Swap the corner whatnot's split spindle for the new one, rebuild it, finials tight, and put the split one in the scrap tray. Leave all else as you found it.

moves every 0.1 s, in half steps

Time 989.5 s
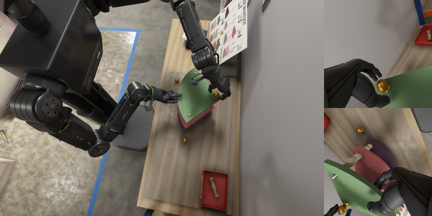C570 R509678327600497508502600508035t513515605i520563605m506563605r492534556l482533550e415680276 L549671326500600500414500551042t512488605i521433606m505434606r492467556l482467550e498600403

hold
hold
hold
L496498501500474500500t500497499i499503499m500502499
L496500499500446500500t501490499i499506499m500505499r500500498l501500499e501498468
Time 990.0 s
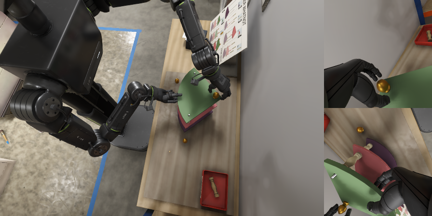C570 R509678327600497508502600508035t513515605i520563605m506563605r492534556l482533550e415680276 L549671326500600500414500551042t512488605i521433606m505434605r492467556l482467550e498600403

L496500499500424500500t500496499i499503499m500502499r500499500l501500500
L495498497499414498500t500501500i500499500m500499500
L496498499499412498500r500500501l500500501e500504434
L496498499499412498500t500499501i500502501m500502501
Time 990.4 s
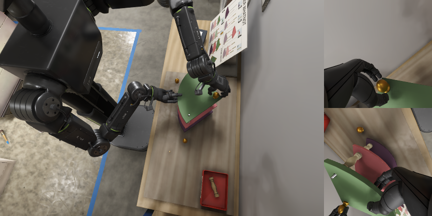C570 R509678327600497508502600508035t513515605i520563605m506563605r492534556l482533550e415680276 L549671326500600499400500507037t513485604i520436605m505435605r492466556l483467550e498600395

L496498499500412500500t500497500i500502500m500501500e494506421
L496498501502416499500t501491499i500505500m500504500r500500498l500500498e489500418
L496498501502438499500t500496500i500504500m500503500r500500499l500501500
Lt500496500i500505500m500504500l500500501
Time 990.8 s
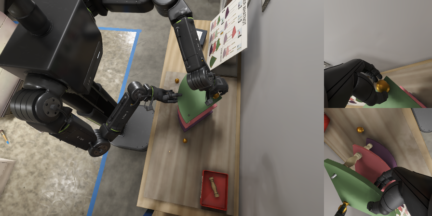C570 R509678327600497508502600508035t513515605i520563605m506563605r492534556l482533550e415680276 L548671326500600499407500463028t513480604i520440605m505438605r492466555l482467549e497600384

Lt500503500i500505500m500504500r500500501l500500501
L499498502500496500500t500503500i500506500m500505500
Li500505500m500504500
Li500501500m500504500
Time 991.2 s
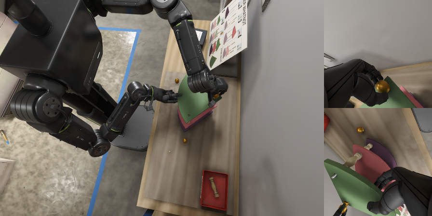C570 R509678327600497508502600508035t513515605i520563605m506563605r492534556l482533550e415680276 L549671326500600500410500457025t513482604i520445606m505444605r492466555l482467550e497600382

Lm500505500
hold
Lm500505500
Lt500494499i500504499m500502499
Lt501487498i499508498m500505498r500500498l500500498
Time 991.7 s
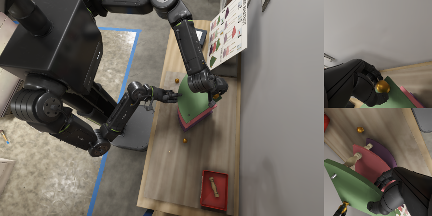C570 R509678327600497508502600508035t513515605i520563605m506563605r492534556l482533550e415680276 L549671326500600500410500457023t513482604i520445606m505447606r492466555l482467550e497600382

Lt501481495i499511497m500508496l501500498
L498498499500512500500t501488497i499507498m500506497r500500497
L498498501500538500500i499507498l501499498e505490526
L500498500500564500500r500500498l501500498
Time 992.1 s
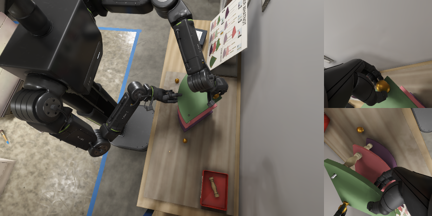C570 R509678327600497508502600508035t513515605i520563605m506563605r492534556l482533550e415680276 L549671326500600500407500463019t513479604i520446605m505448605r492466553l483467548e497600383

L500498500500580500500m500505498r500500498
L500498500500586500500r500500498l500500498e505488563
L500498500500588500500t500488497i499508498r500500498l500500498
L498498501500588500500r500500498
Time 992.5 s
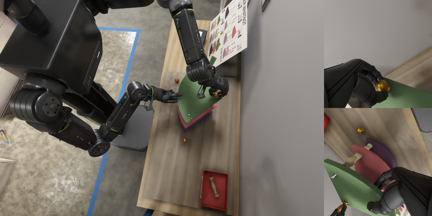C570 R509678327600497508502600508035t513515605i520563605m506563605r492534556l482533550e415680276 L549671326500600500400500501019t514479604i520446605m505448605r492466551l483467546e498598393

L498498499498588499500t499488497r500500498l500500498
L498498499498576499500r500499498e499500542
L498498501498550499500t498488497l500499499
L496498501t497489497l500499499
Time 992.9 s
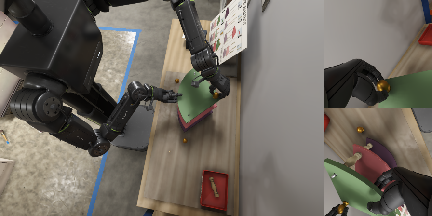C570 R509678327600497508502600508035t513515605i520563605m506563605r492534556l482533550e415680276 L549671326500600500411500545019t515479604i520446606m505449605r492466548l482467544e498598401

Lt497488497r500499499
L496498499t497486496i498509497l500499499
Lt498484496i498510497m500506498
Lt498483495i498511496r499499499
Lm500506497
Lt498487496i499509497m500505498
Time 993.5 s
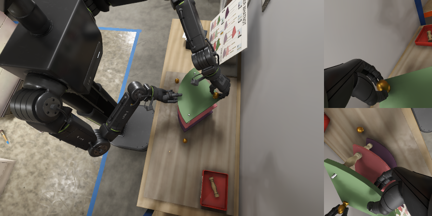C570 R509678327600497508502600508035t513515605i520563605m506563605r492534556l482533550e415680276 L549671326500600499414501550020t514479604i520445605m505448605r492464547l482465543e498597401

Lt499495499i500503499m500502499r501500500
Lt500501500i500499500m500499500
Lt500501500i500499500
Lt500502500i500498500m500498500
Lt500502500i500498500m500498500
Lt500505500i499494500m500494500r500501501l500500501
Lt499509500i500490500m500485500r500502503l501502502
Lt499507500m500488500r499501505l500502504
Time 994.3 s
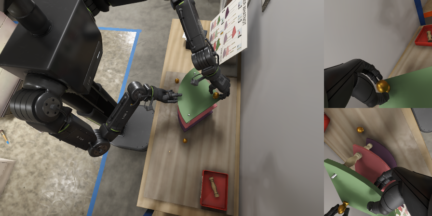C570 R509678327600497508502600508035t513515605i520563605m506563605r492534556l482533550e415680276 L549671326500600499414501551029t514483604i520440606m505443605r493465547l482465543e498597401

Lt499504500l500501503
Lr499500503l500500502
Lt499500500l500499503
Lr500500502
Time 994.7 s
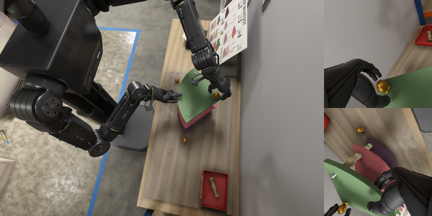C570 R509678327600497508502600508035t513515605i520563605m506563605r492534556l482533550e415680276 L549671326500600499414501551043t513489604i520433606m505433605r491466553l482467548e498597401

hold
Lr500500502l500500501
Lr500500502
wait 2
R474500497t500496500i500504500m500504500 L496474501
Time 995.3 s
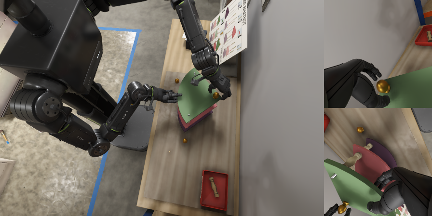C570 R509678327600497508502600508035t513515605i520563605m506563605r492534556l482533550e415680276 L549671326500600499414501551043t513488604i520433606m505433605r492466555l482466549e498597401

R451502495 L492450502
R433504490505504503500t500497500 L471430506
R433510484516512504500 L442426514
R450524464540532509500e429506512 L407436539500502500500
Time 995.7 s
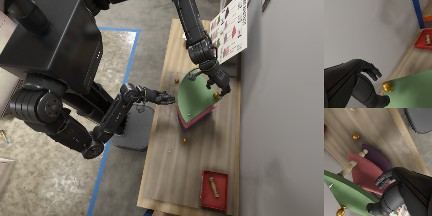C570 R499679325600498505501599513042t512512605i520567605m506567605r492534556l482533550e408680274 L544661327501600499414501551043t513488604i520433606m505433605r492466555l482466549e497592405

R472540445565554515500e426508531 L384450568e472448591
R488554429585572522500e428508547 L373470602
R496560418596582525500e441504548 L374486629
R498562413601586526500e459502532 L381504637
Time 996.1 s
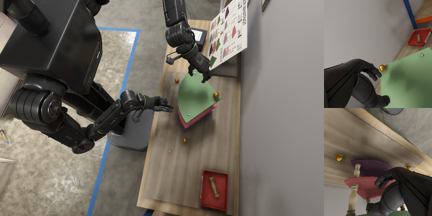C570 R497688313594516470503583555042t512512605i520567605m506567605r492534556l482533550e397681279 L525656343501600499414502551043t513488604i520433606m505433605r492466555l482466549e491585422

R499562409603590525500e480500510 L388520635
R501562406600592524500e495498495 L403542621503502503500
R503560401598594524500e504498491 L418564606e439562609
R505560401596596525500e509498489 L438594588e450586587
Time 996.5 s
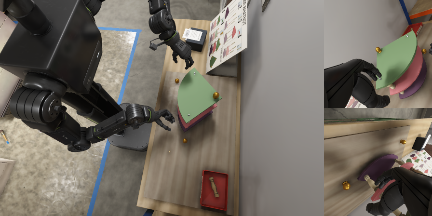C570 R497698299572547449526550582042t512512605i520567605m506567605r492534556l482533550e394681280 L512661360501600499415501552043t513488604i520433606m505433605r492466555l482466549e481589442

R508560402596598525500e516500489 L456620573e459604568
R517558414594598523500e532502487 L475646557e473610539
R532556429592600524500e550502484 L490664544e488606516
R555552453589600523500e574502490 L498676536e499600496
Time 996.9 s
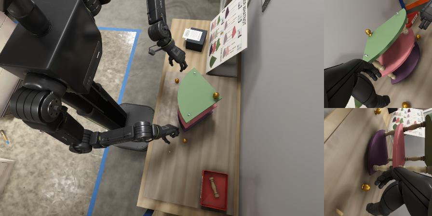C570 R500710284530585457571511570042t512512605i520567605m506567605r492534556l482533550e398681278 L507685371500600500415500552043t513488604i520433606m505433605r492466555l482466549e476606451

R573548473588600523500e591496485 L500678531500502500500e504596484
R581540492578592520500e595492484 L500666529e504588478
R577532501565582517500e589488483 L499644525
R560524506549562513500e569490493 L497610519
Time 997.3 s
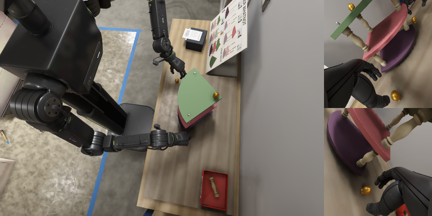C570 R511717283504599488596499529042t512512605i520567605m506567605r492534556l482533550e412680275 L508711376500600500415500553043t513488604i520433606m505433605r492466555l482466549e476621448

R541516507534544509500e551492496 L497576511
R522508504520526505500e529494498 L498542507
hold
hold
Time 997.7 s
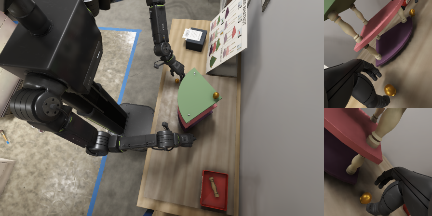C570 R515719285500600500599500514042t512512605i520567605m506567605r492534556l482533550e418679275 L507719377500600500415500553043t513488604i520433606m505433605r492466555l482466549e476626446

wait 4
L499498498
hold
hold
R498514501 L499512498
R498526501 L498526499502500499500
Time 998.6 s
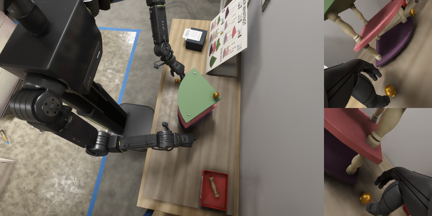C570 R516719285500600500599500514042t512512605i520567605m506567605r492534556l482533550e418679275 L508719377500600500415500553043t513488604i520433606m505433605r492466555l482466549e476627446

R498536501 L498536501
R498538499t500504500i500497500m500497500 L496536501t500497500i500503499m500502500l501501501
R498534499t500506500i500495500m500495500 L498532501t500495500i500505499m500505500
R498530499t500506500 L498528499i500505500
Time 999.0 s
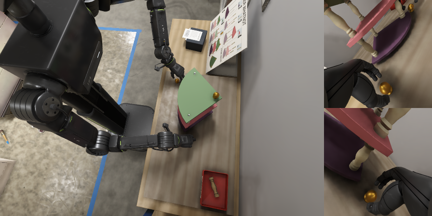C570 R516725285500600500599500514037t512515605i520565605m506565605r492534556l482533550e418679276 L508725377500600500415500553039t513486604i520436605m505435605r492466555l482467550e476630444

R498520499i500496500m500495500 L498518499t500496500i500504500m500505500
Rt500504499i500498500m500498500r500500499 L498510499t500500501i500499500m501500500
Rt500501500m500498500r500501500 Lt500495500i500502500m500502500r500500499l500500499
Rt500503500i500499500r500500499 Lt500499500m500502500r500501500l499500500
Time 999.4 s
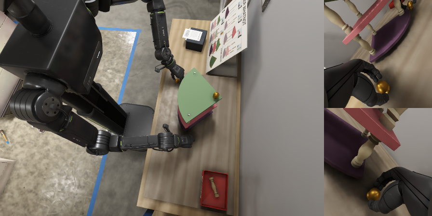C570 R516728285500600500599500514029t513520604i520561605m506561605r492534555l482533550e418679276 L508728377500600500415500553033t513483605i520438605m506438605r492466555l482467550e476632443

Rt501507499i500497500m500497499r500500498l500500499 Lt500495500i500504500m500505500r500501500l500500501
Rt500503500i500496500m500496500r500500501l500500501 Lt500496500i500504500m500505500r500500501l500500501
Rt500499500i500496500m500496500r500500501 Li500504500m500505500
Ri500496500m500496500l500500501 Lt500501500i500504500m500505500r500499500
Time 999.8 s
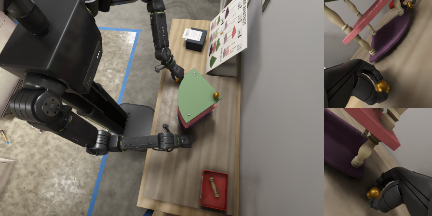C570 R516728284500600500599500514023t513522604i520558605m506557605r492534555l482533550e418679276 L508728377500600500415500553024t513479605i520443605m505444605r492467556l482467550e476632443

Ri500495500m500495500 Li500504500m500505500
Ri500495500 Li500504500m499500500
Ri500495500m500496500 Li500504500m500499500
Rt500505500i500499500m499500500 Li500505500
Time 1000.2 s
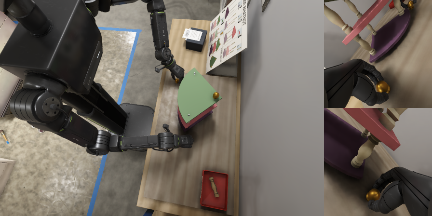C570 R516728284500600500599500514022t512518605i520553606m506553605r492534556l482533550e418679276 L508728377500600500415500553023t513482605i520447605m505446605r492466556l482467550e476632443

Rt501510498i499499499m500499499r500500498l501500498 Lt500495499i499501499m500502499
Rt501515496i499497498m500497498 Lt500490498i499502499m500505499r500500498l500500498
Rt501513497i499495498r500500497 Li499501499l501500498
Rt501512497i499492498m500494498l501500498 Li500503499r500500497
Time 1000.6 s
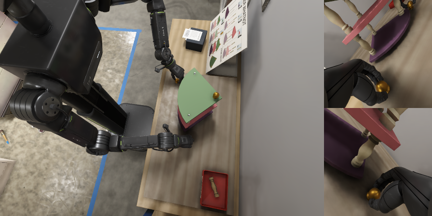C570 R516728284500600500599500514020t513522604i520555605m505554605r492534554l482533549e418679276 L508728377500600500415500553021t512480604i520447605m505447605r492466554l482467549e476632443

R498498501r500500498 Lt501492499i499504499l501500498
Rr500500498l500500498 Lr500500498
Ri499493498r500500498l500500498 Lm500504498r500500498l500500498
Lt501492498r500500498l500500498
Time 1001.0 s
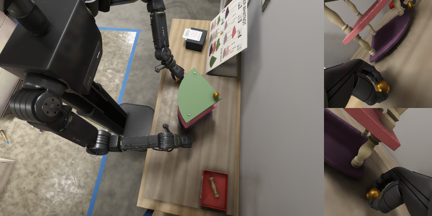C570 R516728285500600500599500514020t513522604i520554605m506554605r492534551l482533546e418679276 L508728377500600500415500553021t513480605i520446605m505447605r492466552l483467547e476632443

Rr500500498l500500498 Lr500500498
hold
R498488499502498499500 L498488501i500504499r500500498l500499498
R498468499r500501498l500501499 L498470501
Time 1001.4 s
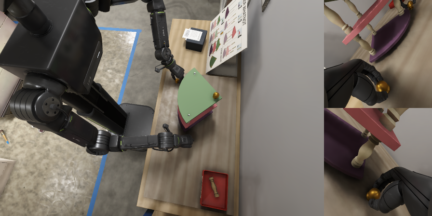C570 R516727285500600500599500514020t513522604i520554605m506554605r492533550l482533545e418679276 L508727377500600500415500553020t513480604i520447605m505447605r492466550l482467545e476632443

R491434496500480500500 L502436499500496500500
R480396495500454500500 L506400500500490500500e503440524
R469362494500424500500 L512368499500484500500r500499499l500499499e502422529
R460338492499404498500r500501499l500501499e525430354 L516346500500480500500t500490498i499505499e499412532
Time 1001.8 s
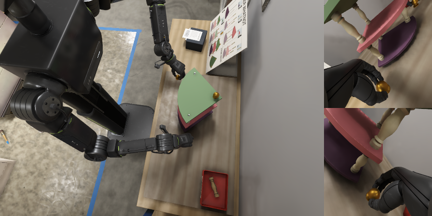C570 R514714284500600500595500532019t513522604i520554605m506553605r492534548l482534544e418677267 L509714377500600500413500549020t513480604i520447605m505447605r492466549l482466544e476624447

R456328492499392498500e542394330 L518334497500478500500t501489497i499506498m500505498e492410531
R452324491500388500500e555364327 L518328499500476500500t501488497r499499499e487414529
R458332497501388502500e570352358 L521334492500476500500e492420517
R470344511501388504500e588354398 L525344485500476500500e504428501
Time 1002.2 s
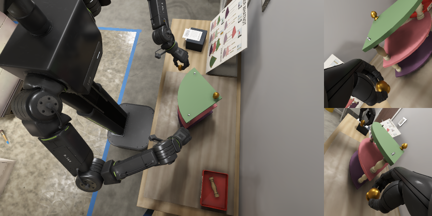C570 R507687283501600499560500580019t513522604i520554605m506553605r492535547l482535543e426659242 L512688377501600500407500538020t513479604i520447605m506447605r491465548l482465543e474611452

R496370537503388503500e614362447 L537368463500476500500r500499499
R527400567503390503500e643362491 L552398435500476500500
R552432587502398501500e658364528 L561430414500478500500
R566456594501410502500e656370558 L563454405500480500500
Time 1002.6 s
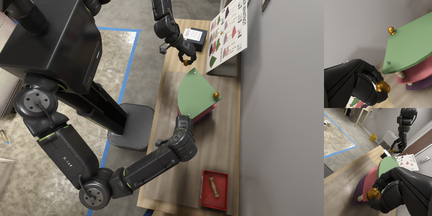C570 R508671290500600500511500599019t513522604i520554605m506553605r492535547l482535543e446637237 L518671370500600500404500527020t513479604i520447605m506447605r491464547l482465543e481602445

R562472580500428500500e629386568 L553472416500484500500
R546480562499448498500e597412564 L536482436500488500500
R528486540499466498500e559438548 L520488459
R510490522 L507492479499496498500
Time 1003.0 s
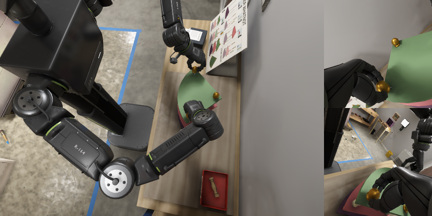C570 R518667303499600500470500595019t513522604i520554605m506553605r492535547l482535543e463622246 L528667357499600501402499518020t513479604i520447605m506447605r491464547l482465543e489600433

hold
hold
hold
hold
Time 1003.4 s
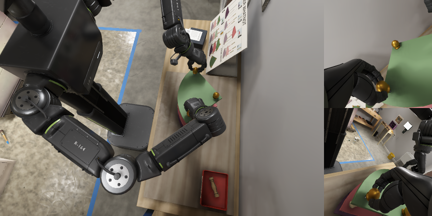C570 R519666304500600500467500594019t513522604i520554605m506553605r492535547l482535543e465620248 L528666356500600500401500517020t513479604i520447605m506447605r491464547l482465543e490600431

R498498501
hold
L494498502
hold
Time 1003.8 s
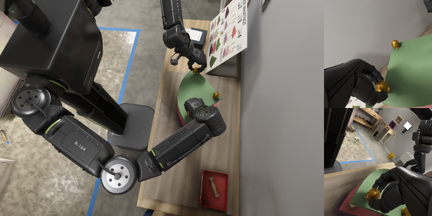C570 R519666304500600500467500594019t513522604i520554605m506553605r492535547l482535543e465620248 L528666356500600500401500517020t513479604i520447605m506447605r491464547l482465543e490600431

hold
hold
R494506502 L498506501
R492514502501500498500e500502500 L498514501498500501500
R492518502e499496498 L496518501
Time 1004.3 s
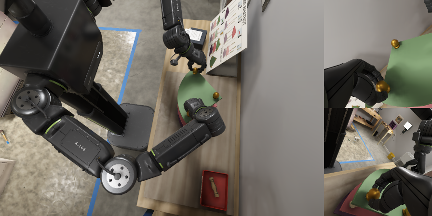C570 R518667305500600500467500594019t513522604i520554605m506553605r492535547l482535543e464620248 L528667356500600500401500517020t513479604i520447605m506447605r491464547l482465543e490600431

R496518501e502494501 L496516501m499506498
L496510501
hold
hold
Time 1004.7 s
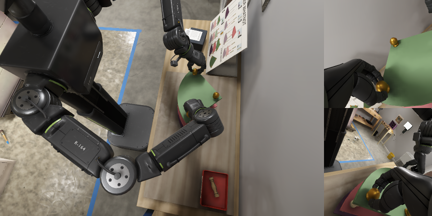C570 R518670305501600501467500594019t513522604i520554605m506553605r492535547l482535543e464619247 L528670356500600499401500517020t513479604i520447605m505447605r491464547l482465543e490601432

R496500499
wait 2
R498500501498546501500e480490472 L498500499500546500500
R498500501498590501500 L498500499501590502500
R498498501500622500500 L497500497500622500500
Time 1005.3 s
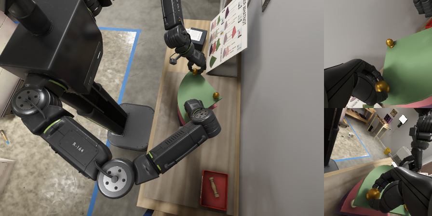C570 R518670305500600499485501599019t513522604i520554605m506553605r492535547l482535543e462618244 L528670356499600500406499535019t513479604i520447605m505448605r491464547l482465543e488601434

R498498501502628499500e446470440 L497500497500626500500e482470524
R500498500504622499500 L497500497498622499500
R500498500504614499500 L499500498498612499500
R500500500504608499500e482468480 L501500498495606497500
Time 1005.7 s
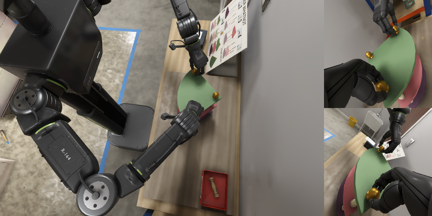C570 R518670304500600498551502586019t513521604i520554605m506553605r492535547l482535543e454613235 L528670356499600502449498586019t513479604i520447605m504447605r491464547l482465543e486597437

R499500502504612499500 L499500498498612499500
R497500503502626499500 L495498497496628499500
R498498501503640497500t503512497r499501499e526520526 L493498498496642501500
R498498501503648497500e546516545 L492498500495650504500t498489498
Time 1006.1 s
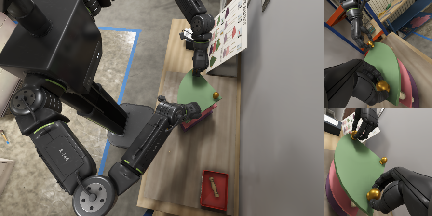C570 R518670304499600499593502537019t511522604i520554605m506554605r492535547l482535543e454612235 L528670356501600502512498599019t515479604i520447605m505448605r491464547l482465543e489606434

R498498501503622495500e551494550 L494498502495624504500
R496498501501578496500t505511498 L494498502497578503500t498490498
R496498501499508498500t502505499i499497499m500497499e511476509 L495500504498508501500t499495499i500503499m500502499
R494500502498440501500t500501500i500501500m500501500e479474477 L497500505500440500500t501500500i500499500m500500499
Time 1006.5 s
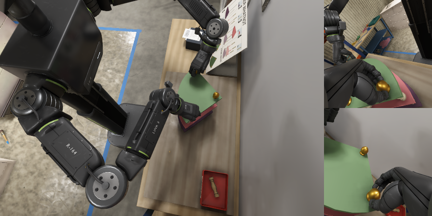C570 R518670304501600501599499488020t511521604i520553605m505553605r491536547l482535543e460611240 L528670355500600500559500581020t514480604i520447605m505448605r491464547l482465543e493610425

R492500502496390501500t500499500 L498500507500390500500t500501500m500499500
R490500503498366501500t499499500i500502500m500502500e469482471 L498500509500366500500t501502500i500498500m500499500e462460579
R492498502500364500500t499498500i500502500m500502500e475490478 L498498507498364501500t501502500i500498500m500499500e465442562
R498496499501374498500t500496500i500503500m500503500e495466495 L497496505498372501500t500504500i500498500m500498500e480456533
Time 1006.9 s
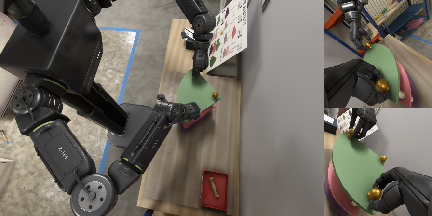C570 R517671304499600499591502541024t511520604i520557605m505556605r491536547l482535543e454607234 L528670356500600502509498600024t514481604i521443605m505445605r491464547l482465543e487605436

R501494498503384497500t501492500i500509500m500509500r500500501l500500502 L496496501496384501500t499507500i499493500m500489500r500500501l500501503e486442516
R504494499503388497500t501494500m500509499r500498505l500499503 L494496500496388499500t499504500i499492500m500487500r500502505e492480508
R502496499501384498500t501496500m500508499r500499504 L494496500498384499500t499503500m501488500r500501504l501502503
R501496502502376499500t501503500i499497500m500498500r500499506l501498504 L498496499498376499500t499496500i500502500m501501500r500503504l501501504
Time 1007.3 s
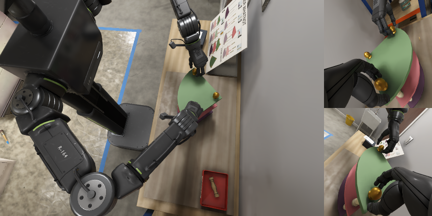C570 R518670304500600498540502591040t512514604i520565605m505566605r491534550l481534545e456607236 L527671357498600502440498580040t514486605i520434605m505433605r492466550l482466546e485599439

R497496503504366499500m500495500l501499503e560544564 L501494498497364497500t499496500r500502503
R497496503504376501500t501506500m500496500r500499504l501499504 L503494497496374495500t499494500m500504500r500500504l500500503
R497498503504410499500t500505500i500495500m500495500 L504494499498410494500t499495500i500506500m500505500r500499503l500500502
R497498503t500504500i500495500m500496500 L502496499499450496500t500496500i500506500m500505500
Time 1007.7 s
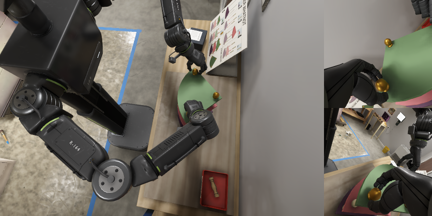C570 R518670304500600500475500597030t513519604i520560605m505562605r491534555l482533550e464613245 L528670357499600499403499525030t513481605i520439606m505437605r492466554l482467550e488603434

Rt500504500i500495500m500496500 L498498501t500496500i500506500
Rt500504500i500494500m500495500 Lt500501500i500506500m500505500
Rt500501500i500494500 Lt500501500i500506500m500505500
Rt500499500i500496500m500496500 Li499501500m500505500
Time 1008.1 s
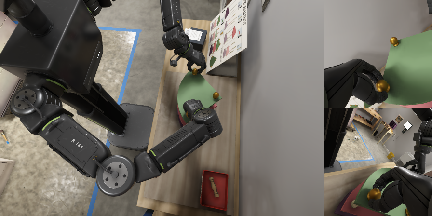C570 R518670304501600500467500594022t512521605i520555606m505557605r491534555l482533550e465613246 L528670357500600499401500517023t512480605i521445606m505444605r492466555l482467550e489604433

Rt500502500i500498499m499500500 Lm500505500
Rt501507498i500496498m500499499l500500499 Li499500499m500503500
Rt501512497i499494498m500497499r500500498l500500498 Lt501494499i500507499m500502499
Rt501514496i499493498m500495498l501500498 Lt501490498i499509498m500503498r500500498l500500498
